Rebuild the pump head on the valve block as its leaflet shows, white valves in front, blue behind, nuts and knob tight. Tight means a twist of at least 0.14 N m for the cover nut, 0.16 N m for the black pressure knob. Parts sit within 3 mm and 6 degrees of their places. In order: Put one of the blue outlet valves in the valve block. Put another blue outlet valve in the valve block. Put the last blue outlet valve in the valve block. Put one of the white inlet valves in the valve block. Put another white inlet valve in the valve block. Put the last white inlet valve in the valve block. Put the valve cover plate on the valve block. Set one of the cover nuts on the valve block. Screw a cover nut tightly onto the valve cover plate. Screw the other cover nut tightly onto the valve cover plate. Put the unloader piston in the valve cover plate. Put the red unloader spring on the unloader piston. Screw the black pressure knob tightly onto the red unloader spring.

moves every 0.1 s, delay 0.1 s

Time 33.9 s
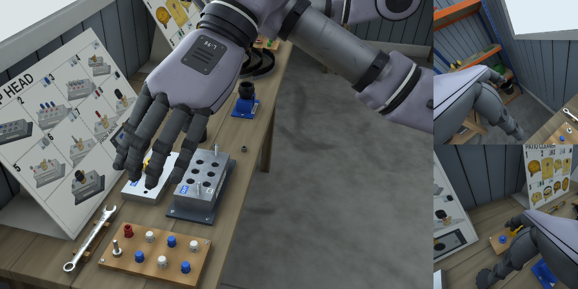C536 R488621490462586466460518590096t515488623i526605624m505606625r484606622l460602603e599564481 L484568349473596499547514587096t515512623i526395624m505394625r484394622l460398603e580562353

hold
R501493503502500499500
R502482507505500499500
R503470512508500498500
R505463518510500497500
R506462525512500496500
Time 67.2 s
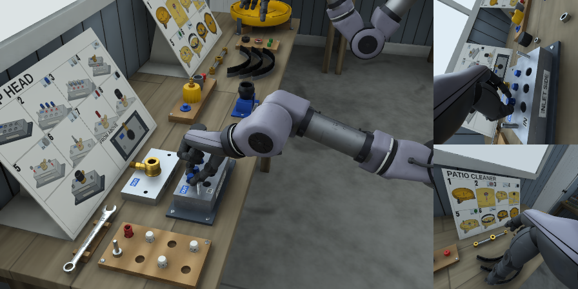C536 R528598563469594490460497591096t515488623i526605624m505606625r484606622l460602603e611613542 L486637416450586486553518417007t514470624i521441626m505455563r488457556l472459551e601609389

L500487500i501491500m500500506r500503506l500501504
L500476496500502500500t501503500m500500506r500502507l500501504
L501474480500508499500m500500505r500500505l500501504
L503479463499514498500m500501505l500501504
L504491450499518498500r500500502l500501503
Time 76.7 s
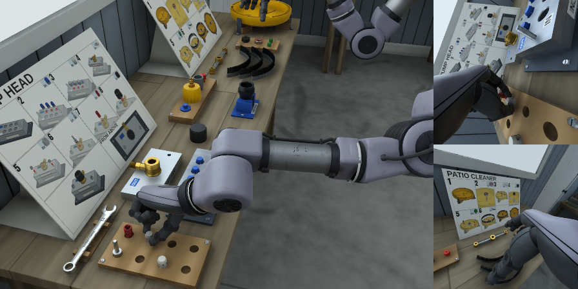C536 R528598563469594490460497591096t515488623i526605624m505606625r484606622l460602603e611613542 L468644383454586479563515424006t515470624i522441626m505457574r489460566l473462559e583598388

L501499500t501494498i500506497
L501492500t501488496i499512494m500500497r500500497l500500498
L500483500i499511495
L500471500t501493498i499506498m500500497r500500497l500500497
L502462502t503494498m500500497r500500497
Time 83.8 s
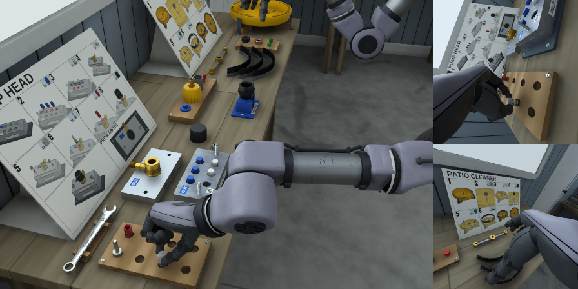C536 R528598563469594490460497591096t515488623i526605624m505606625r484606622l460602603e611613542 L476640368455587479563514424003t513468624i521444625m505456571r489460563l473462557e590591375

L506461514m500500497l500500498
L511467526500500500500t505484495i499515494m500500497r500500497l500500498
L516481538
L518493544m500500497r500499497l500499498
L519499547
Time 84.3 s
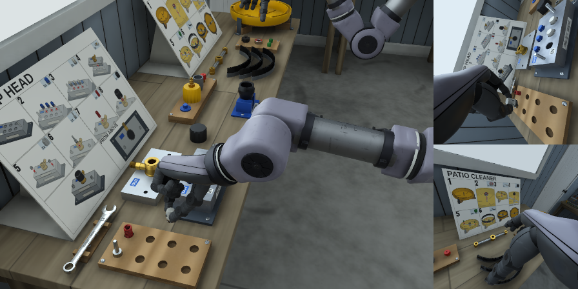C536 R528598563469594490460497591096t515488623i526605624m505606625r484606622l460602603e611613542 L482624383455587478564514424003t513468624i521444625m505456567r488459559l473462554e598587367

L520500547t505484495m500500497r500499498l500499498
L519501546
L519502546
L518507544i499516493m500499499r500499499l500499499
L517514540
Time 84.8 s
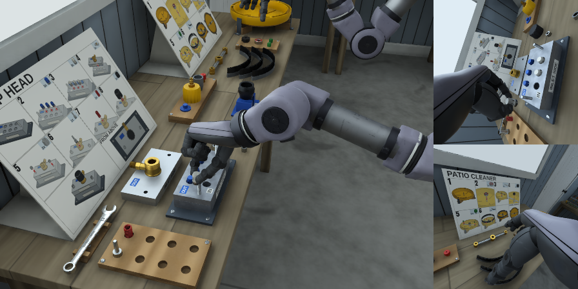C536 R528598563469594490460497591096t515488623i526605624m505606625r484606622l460602603e611613542 L492625407455586478564514424003t513468624i521444625m505456564r488458556l473461552e604600376

L510520524
L504522510
L500515501
hold
hold
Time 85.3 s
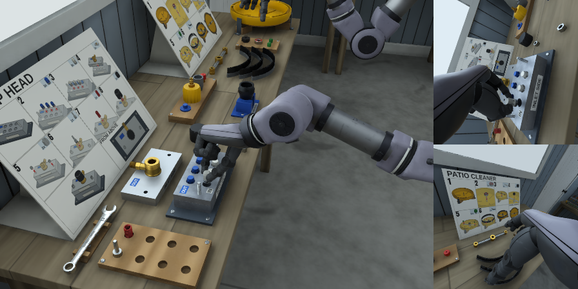C536 R528598563469594490460497591096t515488623i526605624m505606625r484606622l460602603e611613542 L495633414455587478564514424003t513468624i521444625m505455563r488458556l472460551e607608385

Lt506484495r500499500l500499499
hold
L500502500504500500500
L499505499507500499500
L499507499505500499500
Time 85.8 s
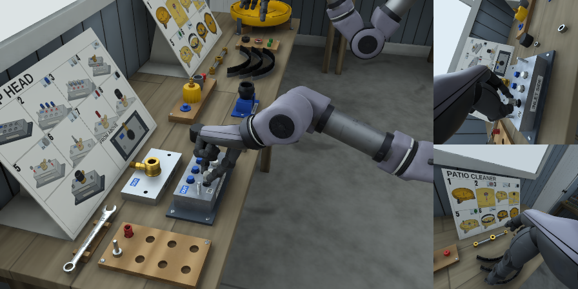C536 R528598563469594490460497591096t515488623i526605624m505606625r484606622l460602603e611613542 L495634414455588482564517425004t515468624i521444625m505455563r488457556l472459550e608607384

L499507500
L500507501
L500506500
hold
hold
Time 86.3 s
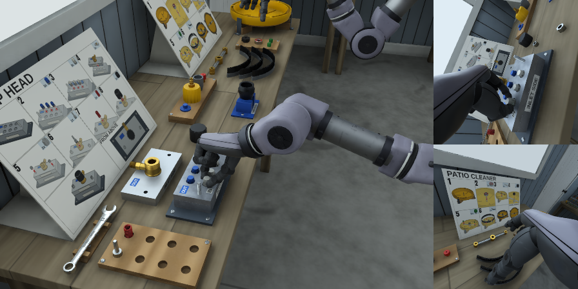C536 R528598563469594490460497591096t515488623i526605624m505606625r484606622l460602603e611613542 L495637414456588484564518425004t515468624i521444625m505455563r488457556l472459550e608608385

hold
Lt502492498i499508497
L500499500t500501500i500501500
Li500499500
hold
Lt501500500i500499500
Lt500501500i500499500
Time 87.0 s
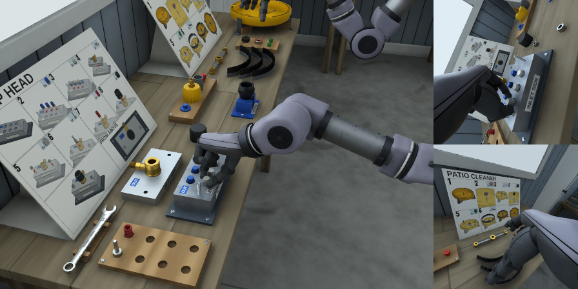C536 R528598563469594490460497591096t515488623i526605624m505606625r484606622l460602603e611613542 L495636414456588484564518425007t514470624i521442626m505455563r488457556l472459550e608608385

Lt500505500i500495500m500500501
L500497500t500509500i501489500m500501505r500502504l500501504
L500487500t501507500m500502507r500501505
L499477501t501503500m500501507r500501505l500501504
L491471505t500499500m500500506r500501505l500501504
